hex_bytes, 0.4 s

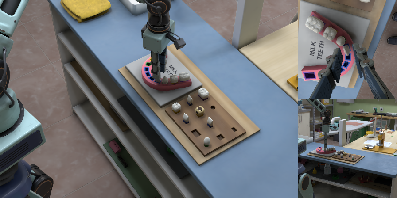R 11 1133 1100, 0 100 1, -46 1 -89, 24. Base. Camera 1239, -1 76 65, 100 2 0

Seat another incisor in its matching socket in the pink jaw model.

B56A1B7EA7F67FBA74D33800800800
